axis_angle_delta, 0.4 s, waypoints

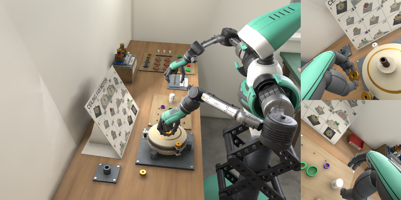R 448 -215 151, 0 1 -100, 100 1 0, 56, tips 15 11 124, 24 82 125, 7 82 126, -10 40 66, -21 39 60. L 458 272 156, -1 0 -100, -99 -12 1, 18, tips 15 -30 124, 24 -65 126, 6 -62 125, -10 -43 56, -22 -42 51. Base. Camera 455 1283 926, 7 -85 -52, -99 -10 3

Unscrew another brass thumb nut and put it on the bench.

right position: 0.0 0.0 -0.1; rotation: -0.74 0.64 -0.20 0.1; gripper: 5.6; thumb: 0.0 0.0 0.0; index: 0.0 0.0 0.0; ring: 0.0 0.0 -0.1; little: 0.0 0.0 0.0
left position: 2.1 7.6 -2.3; rotation: -0.01 0.01 -1.00 35.3; gripper: 0.3; thumb: 0.0 -1.9 -0.5; index: -0.2 1.3 -0.4; middle: 0.0 0.6 -0.2; ring: 0.0 0.1 0.0; little: 0.1 0.0 0.0
base: 0.0 0.0 0.0
